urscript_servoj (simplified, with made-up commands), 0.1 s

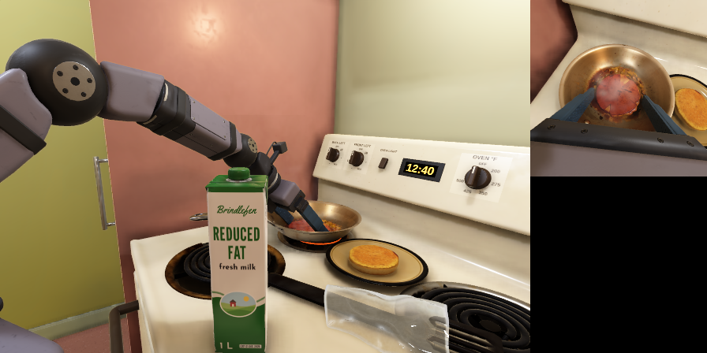R joints -74 41 75 155 -24 34, 296 648 33, 35 59 -73, 86 -51 0, 112. Torso joints 735. Camera 461 -10 299, -37 90 -20, 92 38 -1
servoj([-1.2907, 0.7161, 1.3143, 2.6965, -0.4144, 0.6014])
rq_move(32)
set_torso([0.735])

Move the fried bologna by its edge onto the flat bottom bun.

servoj([-1.2893, 0.7285, 1.2941, 2.7094, -0.4219, 0.5887])
